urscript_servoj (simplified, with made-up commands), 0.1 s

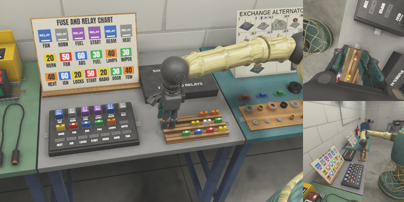R joints 97 42 88 117 95 89 11, 638 -84 897, 1 0 -100, 90 -43 1, 40. Torso joints 529. Base. Camera 109 450 1747, 53 -46 -71, -60 -79 6
servoj([1.6964, 0.7263, 1.5307, 2.0451, 1.6651, 1.5608, 0.1911])
rq_move(165)
set_torso([0.529])
set_base([0.000, 0.000, 0.0000])

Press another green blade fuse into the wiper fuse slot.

servoj([1.7028, 0.8170, 1.5166, 2.1429, 1.6710, 1.5586, 0.1970])
set_base([0.000, 0.000, 0.0002])
